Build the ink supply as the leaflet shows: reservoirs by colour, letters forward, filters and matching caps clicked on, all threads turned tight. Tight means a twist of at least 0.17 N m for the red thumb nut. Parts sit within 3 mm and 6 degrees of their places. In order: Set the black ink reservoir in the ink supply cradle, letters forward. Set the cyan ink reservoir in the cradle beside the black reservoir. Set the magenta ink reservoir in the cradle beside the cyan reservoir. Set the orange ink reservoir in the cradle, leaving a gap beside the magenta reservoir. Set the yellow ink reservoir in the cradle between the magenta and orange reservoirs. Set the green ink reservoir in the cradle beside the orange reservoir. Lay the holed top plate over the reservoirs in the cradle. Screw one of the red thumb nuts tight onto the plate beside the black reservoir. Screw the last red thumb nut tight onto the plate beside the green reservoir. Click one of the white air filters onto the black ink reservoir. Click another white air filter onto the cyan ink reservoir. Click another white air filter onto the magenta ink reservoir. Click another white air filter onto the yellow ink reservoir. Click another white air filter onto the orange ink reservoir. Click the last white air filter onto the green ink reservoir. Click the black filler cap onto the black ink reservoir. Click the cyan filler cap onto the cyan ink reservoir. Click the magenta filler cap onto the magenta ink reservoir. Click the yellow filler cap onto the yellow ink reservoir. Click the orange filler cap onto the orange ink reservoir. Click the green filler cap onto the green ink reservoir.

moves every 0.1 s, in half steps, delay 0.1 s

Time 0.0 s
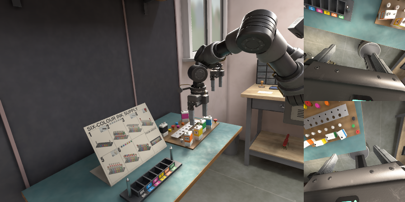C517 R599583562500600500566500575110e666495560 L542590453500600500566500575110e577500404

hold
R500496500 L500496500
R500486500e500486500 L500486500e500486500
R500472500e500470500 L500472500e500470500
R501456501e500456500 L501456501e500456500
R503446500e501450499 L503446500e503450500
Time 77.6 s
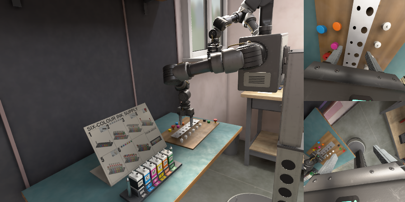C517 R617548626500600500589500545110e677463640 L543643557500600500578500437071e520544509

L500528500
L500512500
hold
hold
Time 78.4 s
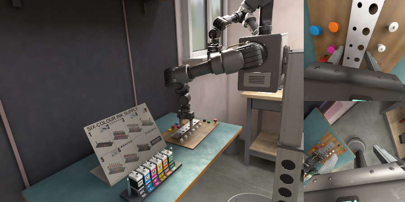C517 R617548626500600500589500545110e677463640 L543649557500600500578500437066e521548510

hold
hold
hold
L500496500
L500476500
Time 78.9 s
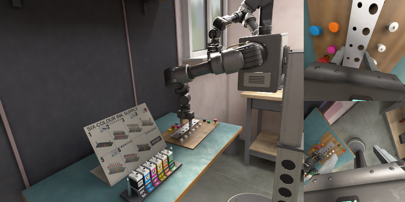C517 R617548626500600500589500545110e677463640 L543649557500600500578500437055e521548510

L499450499
L493416487
L486390474500502500500e469418468
L470384450e462412442
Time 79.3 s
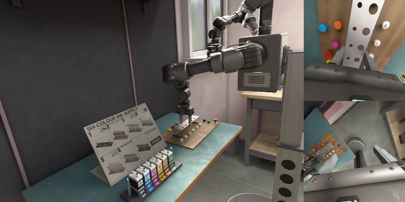C517 R617548626500600500589500545110e677463640 L542639556500600500577500437055e519543508

L457396426e459418418
L442422404e460436391
L433444387
L429468380499502499500
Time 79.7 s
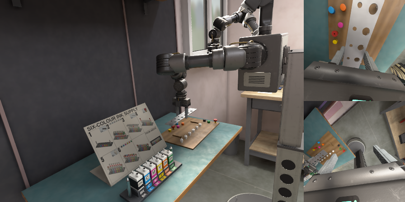C517 R617548626500600500589500545110e677463640 L534620541500600500577500436055e512527494

L427486376
L429494378
L427498376500502500500e503488366
L427498379
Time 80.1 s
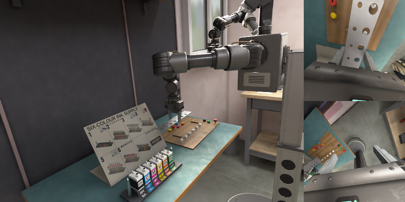C517 R617548626500600500589500545110e676463640 L519617518501600500576500435055e507524467

L427500379
L427500376499500501500
L427500376
L427498379499502501500
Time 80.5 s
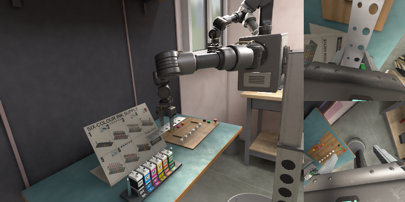C517 R617548626500600500589500545110e677463640 L505618494501600500575500434055e510523443

L427498379e534496411
L429500380e533498424
L429500380e532502437
L429504380499502501500e527504448
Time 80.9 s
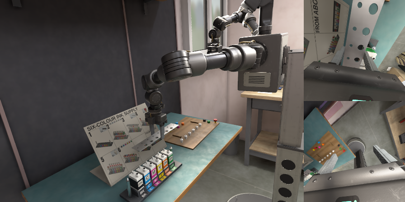C517 R617548626500600500589500545110e677463640 L491618471501600500575500434055e517523425

L430506385e522504463
L439510398e515504478
L451516418
L467520447
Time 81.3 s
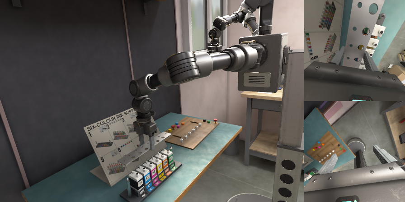C517 R617548626500600500589500545110e677463640 L478619450501600500574500433055e521524417

L481524468
L493516487
hold
hold
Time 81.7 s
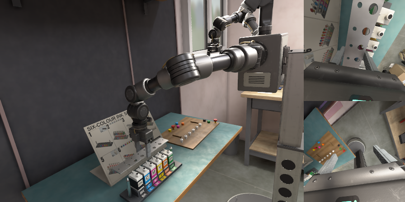C517 R617548626500600500589500545110e677463640 L474623444500600500574500433055e521525417

hold
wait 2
L517502485
L533506471
L547510459
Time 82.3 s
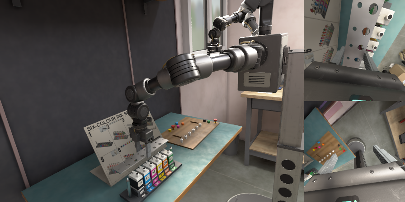C517 R617548626500600500589500545110e677463640 L475623443500600500574500433055e522525416

L546512460
L533518471501500499500
L518524484
L506526497
